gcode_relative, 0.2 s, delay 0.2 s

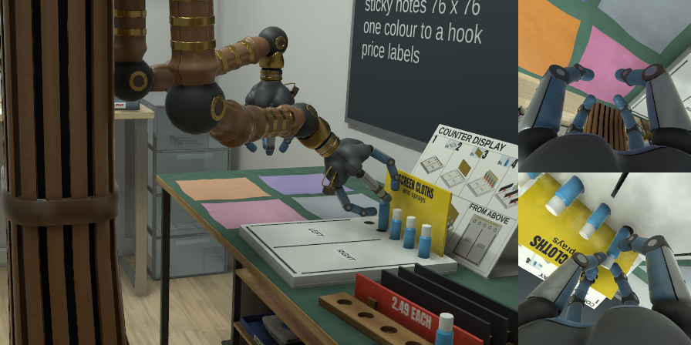R 644 -4 117, 75 -14 -64, 19 98 1, 17, tips 0 -9 180, 45 0 179, 1 27 182, -32 0 179. L 470 332 178, 0 0 -100, 97 -26 0, 60, tips 0 40 179, 40 0 179, 0 -40 179, -40 0 179. Base. Camera -239 -1459 548, 35 91 -23, 94 -35 4

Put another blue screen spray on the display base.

T1 G91 G1 X-1.3 Y-1.3 Z-0.7 A1.5 B-0.7 C0.0 S2.3
T2 G91 G1 X0.0 Y0.0 Z0.0 A0.0 B0.0 C0.0 S60.3
